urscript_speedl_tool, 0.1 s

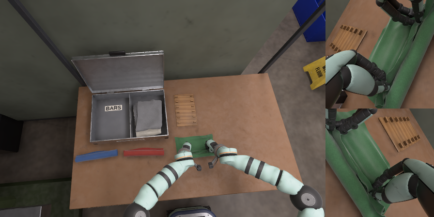R 253 1021 141, 7 98 -16, -36 18 92, 0, tips 14 36 105, 18 48 105, 2 40 105. L 126 1021 127, -4 99 -17, -26 -17 -95, 0, tips 13 -34 105, 19 -45 106, 4 -45 106. Base. Camera 1891, 0 94 35, 100 0 0

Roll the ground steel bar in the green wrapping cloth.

speedl(in_tool([0.000, 0.000, 0.000, 0.00, 0.00, 0.00]), a=5) # right
rq_move(255) # right
set_thumb([0.000, 0.000, 0.000]) # right
set_index([0.000, 0.000, 0.000]) # right
set_middle([0.000, 0.000, 0.000]) # right
speedl(in_tool([0.000, 0.000, 0.000, 0.00, 0.00, 0.00]), a=5) # left
rq_move(255) # left
set_thumb([0.000, 0.000, 0.000]) # left
set_index([0.000, 0.000, 0.000]) # left
set_middle([0.000, 0.000, 0.000]) # left
set_base([0.000, 0.000, 0.00])
